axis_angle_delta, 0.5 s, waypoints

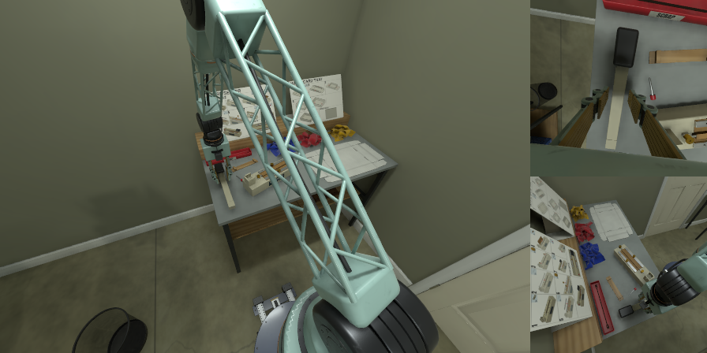R 801 129 68, 1 0 -100, 1 -100 0, 50. Camera 55 180 792, 65 -26 -71, -37 -93 0

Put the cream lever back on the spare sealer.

position: 0.0 0.0 -2.7; rotation: 0.00 0.31 -0.95 0.5
